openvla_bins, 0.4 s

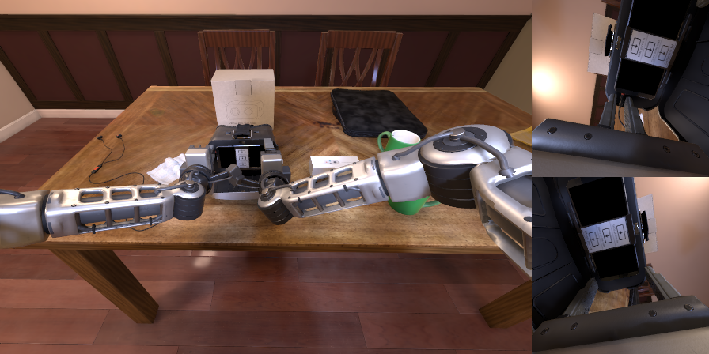R 5 -54 623, -8 -53 85, -1 -85 -53, 83. L -151 -65 609, -1 -53 85, 0 85 53, 15. Head -1 42. Camera 448, 0 -75 -66

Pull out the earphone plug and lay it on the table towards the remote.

128 128 128 128 128 128 100 128 128 128 128 128 128 0 128 128
